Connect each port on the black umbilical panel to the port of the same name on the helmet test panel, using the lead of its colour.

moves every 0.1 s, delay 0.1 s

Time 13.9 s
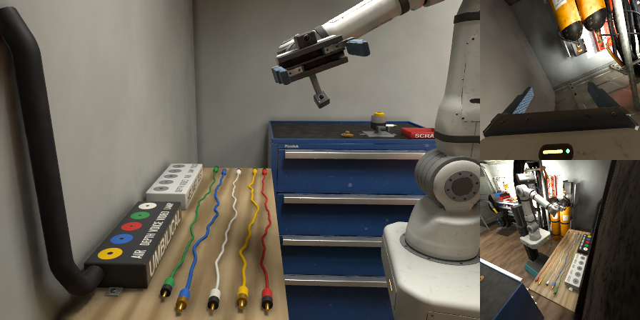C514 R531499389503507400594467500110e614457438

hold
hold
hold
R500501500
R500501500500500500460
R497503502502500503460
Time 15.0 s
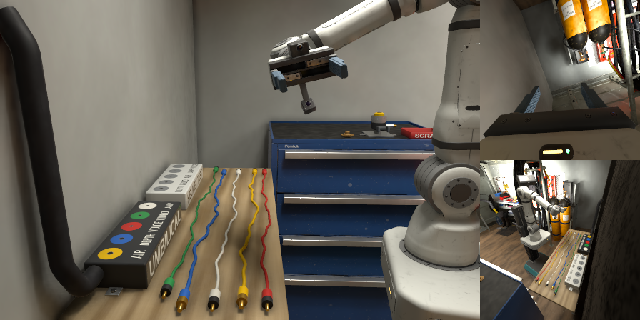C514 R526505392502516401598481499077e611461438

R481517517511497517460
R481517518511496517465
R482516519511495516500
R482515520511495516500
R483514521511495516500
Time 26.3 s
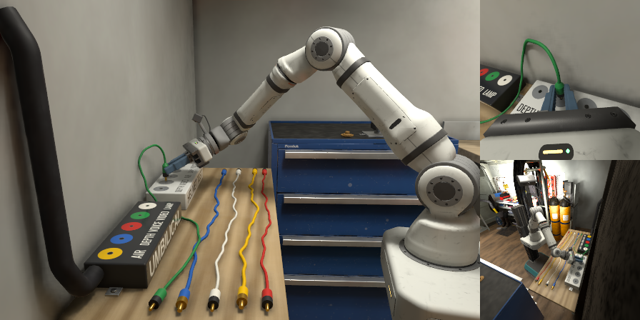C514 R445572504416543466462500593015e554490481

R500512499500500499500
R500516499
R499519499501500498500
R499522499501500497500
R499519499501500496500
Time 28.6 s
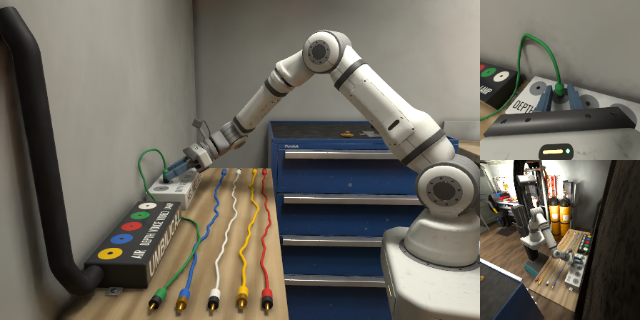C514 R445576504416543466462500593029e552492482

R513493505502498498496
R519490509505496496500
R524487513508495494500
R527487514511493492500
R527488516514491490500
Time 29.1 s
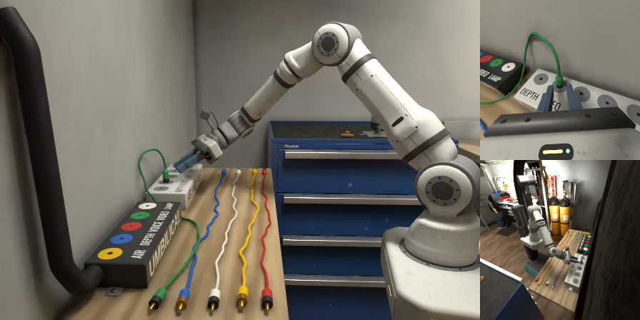C514 R454571509421551465457495590025e558488481

R527490518514491489500
R527492518514491490500
R526494519514491490500
R526495519514491490500
R526495520514491489500
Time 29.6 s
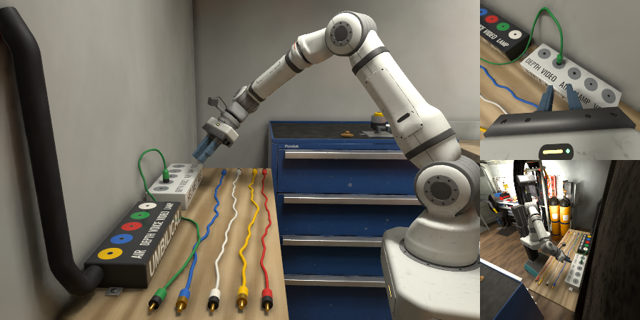C514 R468567518438573470440482578025e565482480

R526496521515491489500
R525497522515490490500
R525499521514491490500
R525499522514491490500
R525500522514491489500
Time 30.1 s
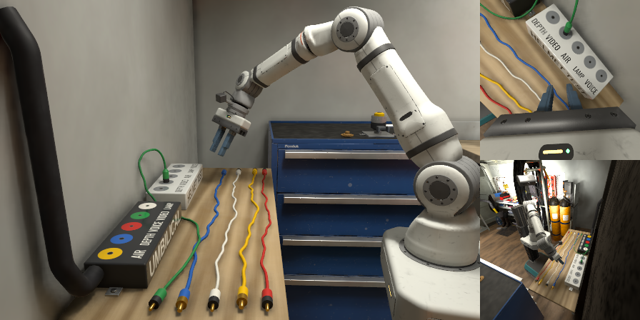C514 R481565528456588481426476563025e569480479

R525502522514491489500
R524503523514491490500
R524503523515491490500
R524505523515491490500
R523506523514491490500
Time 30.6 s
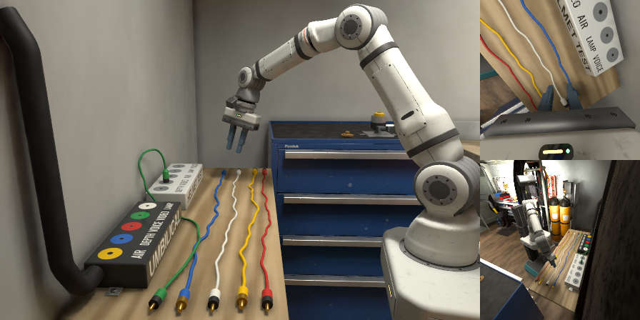C514 R495566542477597502412478541025e570479479

R522508523514491489500
R521510523514491489500
R520512522514491490500
R519514523515491490500
R517518522515491490500
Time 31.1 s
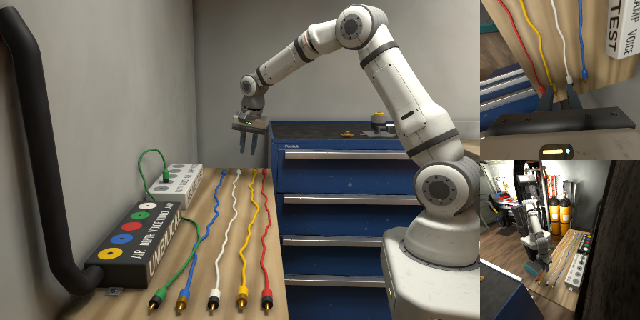C514 R506572554493597525403487521025e571479479

R512521519514491490500
R509520515512493491500
R506515511509495494500
R503509506506497497500
R501504502
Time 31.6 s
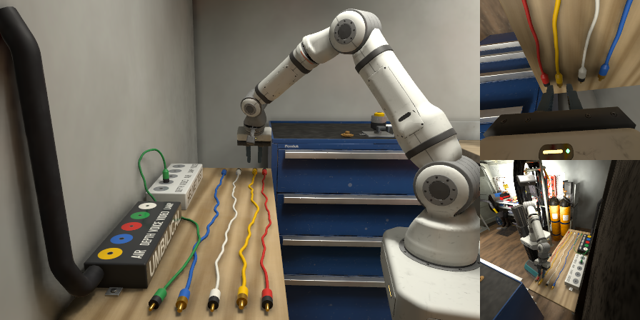C514 R512581563502590544400499507025e568481481

R500501500
hold
hold
R500506503500500499500
R501513506
R501520509
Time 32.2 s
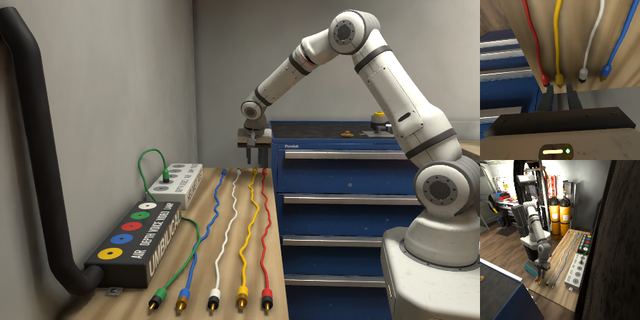C514 R512582563502589545400500506025e567482481

R501521510
R501517508
R501511505
R500505502500500500500
hold
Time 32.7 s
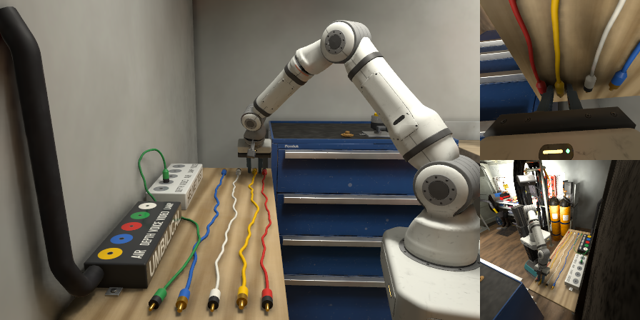C514 R512591567503589545400500506025e564486486

R500500500
R500499500500500500475
hold
hold
hold
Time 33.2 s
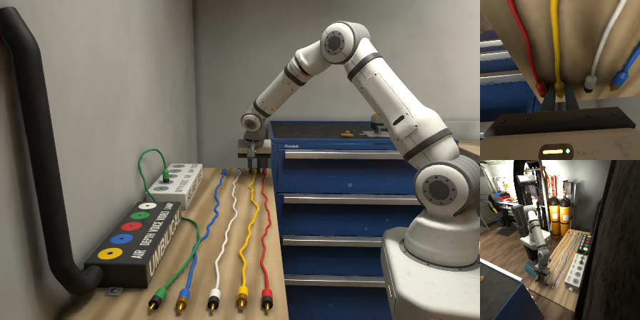C514 R512592568503589545400500506017e564487487

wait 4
R501501500
hold
hold
R500495499498501501500
R499488497496502502500
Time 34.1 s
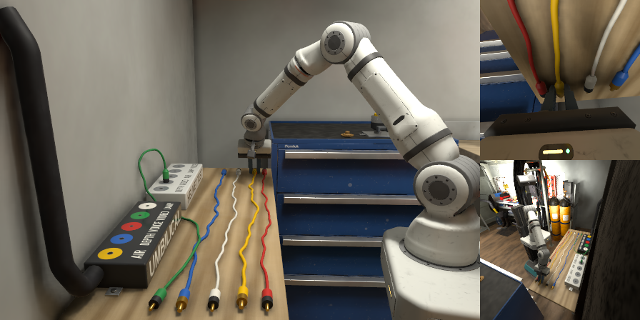C514 R512592568503589545400500506015e564487487

R496476494493505505500
R493466491490507507500
R490462487487509509500
R486463483486509510500
R482466480485509511500
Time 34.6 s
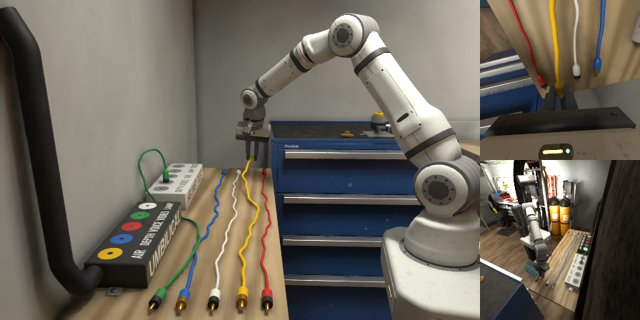C514 R509577563496596529402491519015e568483484

R480469478485509511500
R478473477485510511500
R476477476485510510500
R474480475485509510500
R473483475485509511500
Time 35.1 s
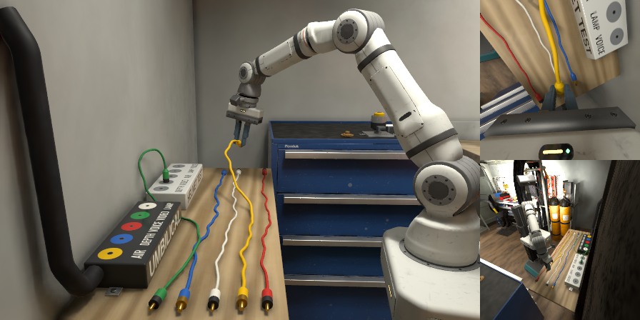C514 R498563552482598508409481537015e570481482

R473486475486510511500
R473488476486510510500
R472491476485509510500
R471494476485509511500
R470496477485510511500
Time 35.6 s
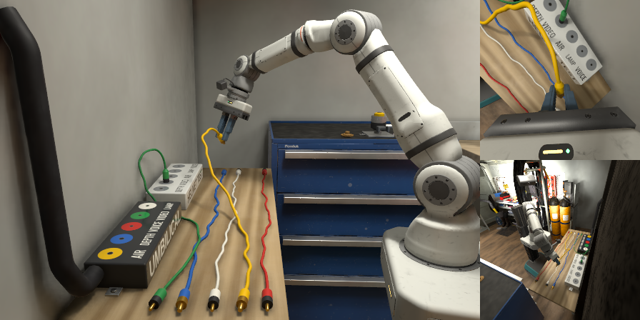C514 R482556537462591485423477559015e569481482

R470498478485510511500
R470501479485510511500
R471504480486509511500
R471506481486509510500
R470509483486510510500
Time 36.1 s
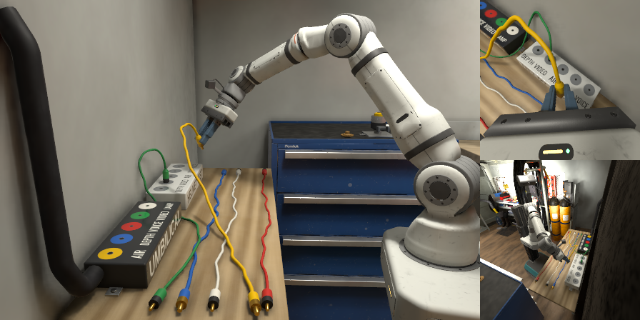C514 R466556526441576471439482577015e565483482

R470512486485510511500
R471515488485510511500
R472518491486509511500
R474520493487509510500
R480517496489507508500
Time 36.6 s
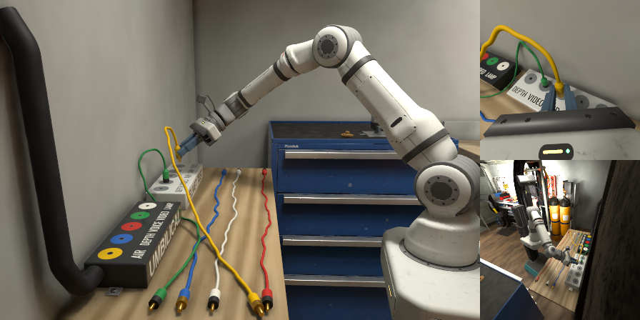C514 R451564519423554466456495590015e559489485

R487512499492505506500
R494506500
hold
hold
hold
R500499500
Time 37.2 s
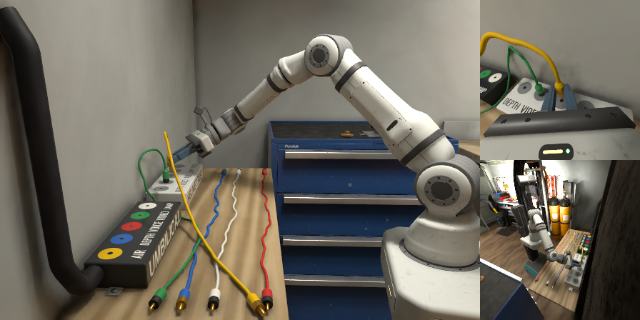C514 R446569519418546466462500592015e554494487

hold
R500499499
R500499499
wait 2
R500504501499500501500
R500509501498500502500
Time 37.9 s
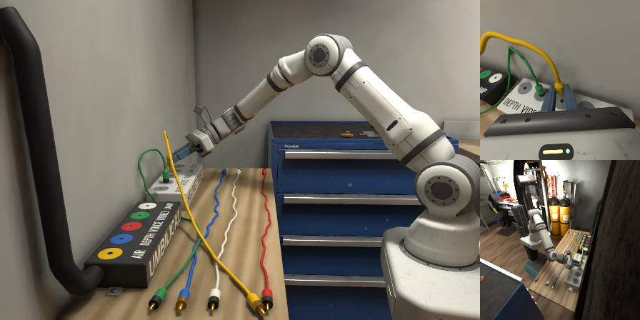C514 R446568519418546466462500592015e554494487

R500511501
R501509500
R501508499
R501509500
R500511500
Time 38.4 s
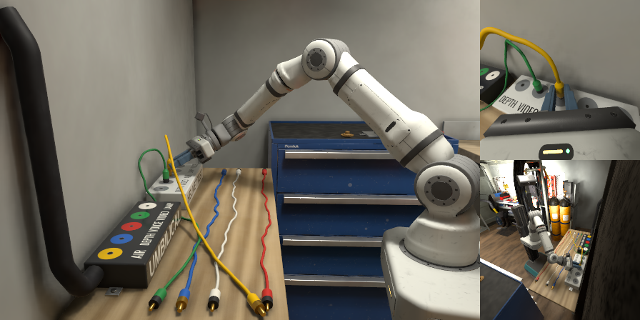C514 R446573519417544465462501592015e553496489

R500515499500500499500
R499519499501500498500
R499523499501500496500
R499521499
R499518499
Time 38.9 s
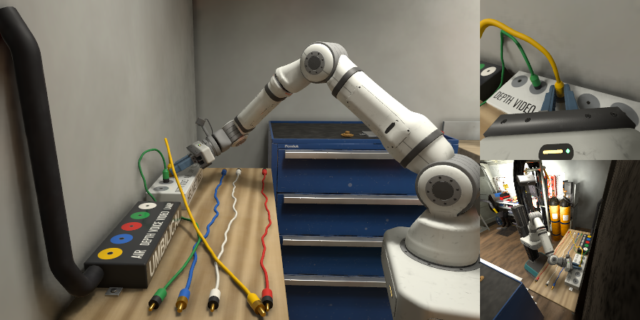C514 R446577519417543466462500592015e552498490

R499512500500500497500
R500505500499500498500
R500502500
R500499500500500499500
hold
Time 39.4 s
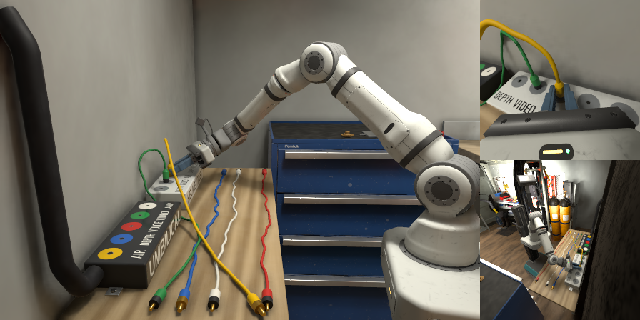C514 R446577519417544465462501592015e552498489

hold
R500499500500500500515
hold
hold
hold
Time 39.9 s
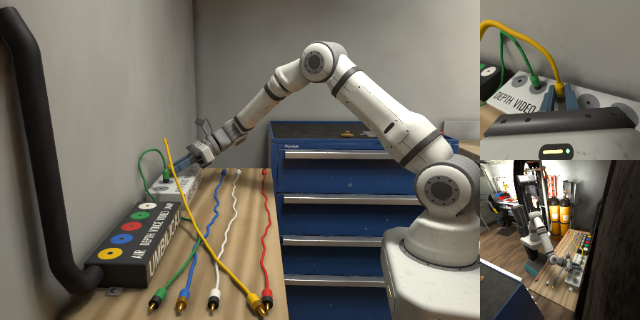C514 R446576519417544465462500592023e552498489

hold
hold
R501499500
R504498501
R509495503
R515491507503498498500
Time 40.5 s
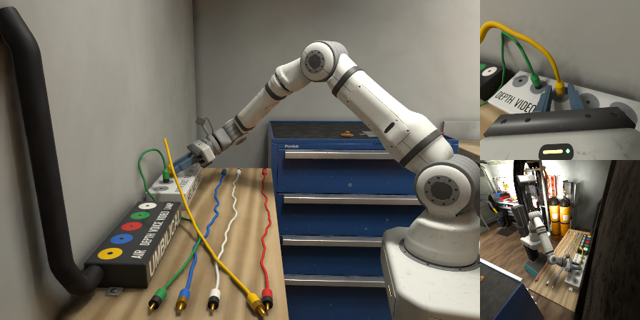C514 R447576519417544465462501592030e553497489

R519489509507496495500
R521489510510493492500
R521489510513491491500
R521489511514491490500
R521490511514491490500
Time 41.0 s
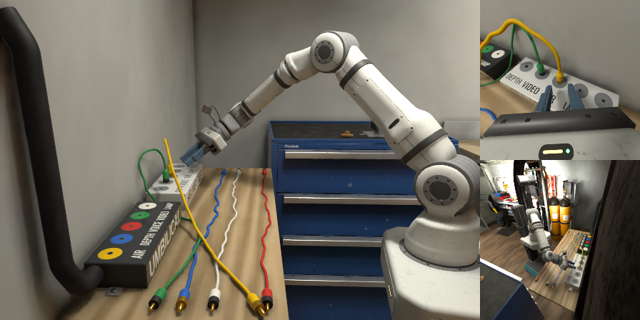C514 R457570524427559465451490587030e558492488

R521492513514491490500
R521494514514490490500
R521494514514490490500
R521495514515491490500
R521496514515491490500
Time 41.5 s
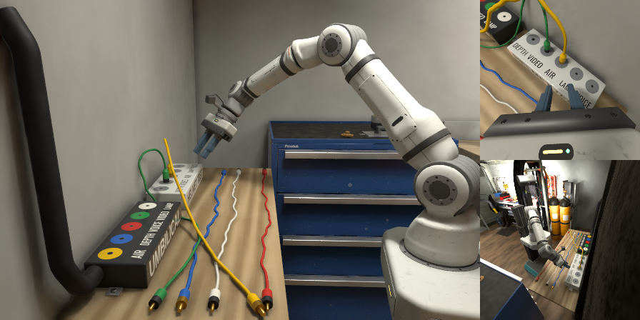C514 R468567531445579472435480573030e562488487

R521497515514491489500
R520499516514491489500
R520499516514491490500
R520500515514490490500
R520501516514491490500
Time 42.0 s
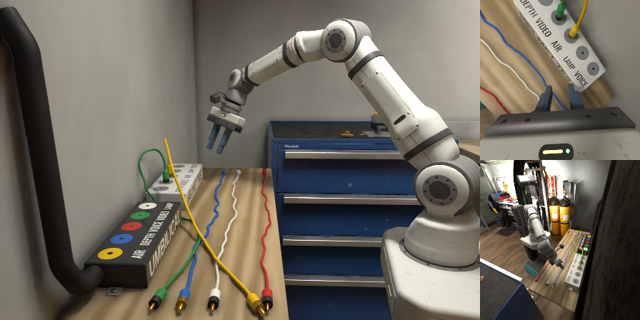C514 R479566539464592488420476555030e564486485

R519504517515491490500
R519505517515491490500
R518506517514490490500
R517508517514491490500
R516511516514491490500
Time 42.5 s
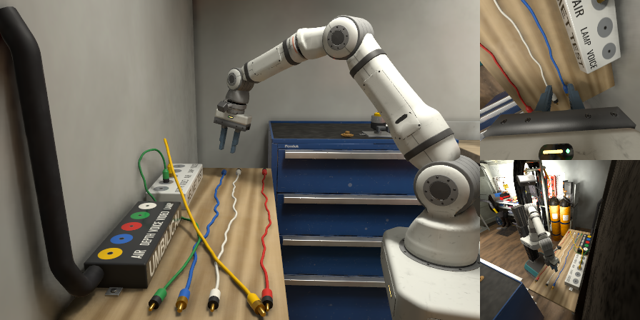C514 R489568549482598508408480534030e564484483

R515512516515491490500
R513514516515491490500
R511516515514491490500
R509519514514491490500
R506519512514491490500
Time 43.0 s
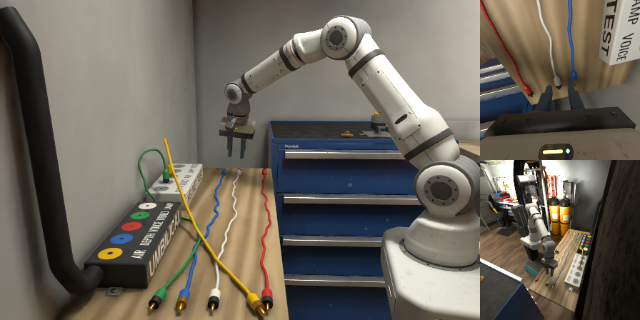C514 R496576557496595532401491514030e563484481

R504516509511493492500
R502511505507496495500
R501505503504498498500
hold
R500500500500500500500
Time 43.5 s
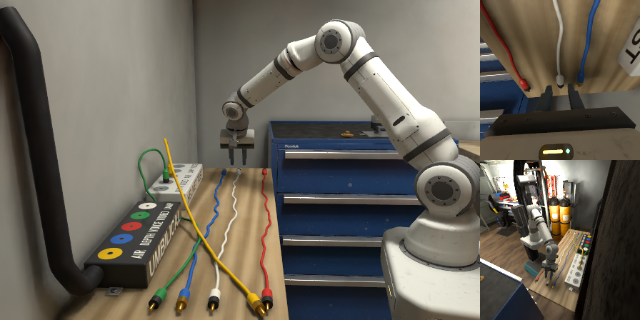C514 R497582561502589545400500504030e559486481

hold
R500501500
R501506503
R501513507
R500519510
R500520511
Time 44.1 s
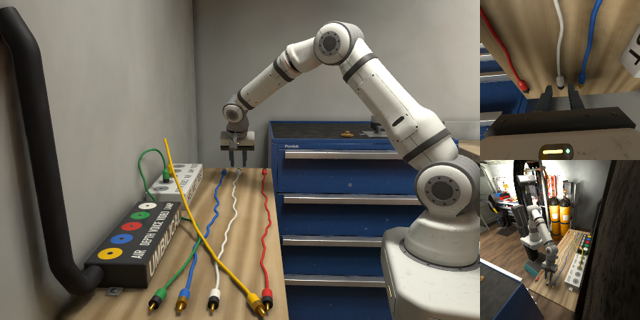C514 R498584562502589545400500505030e559488483

R501516509
R501510506
hold
R500501501
R500500500500500500470
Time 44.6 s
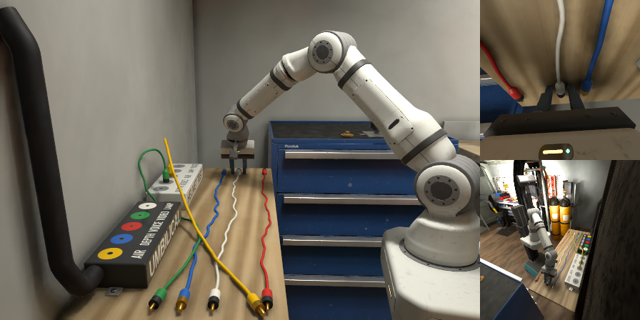C514 R498592566502589545400500505030e556492486

R500500500
hold
hold
hold
hold
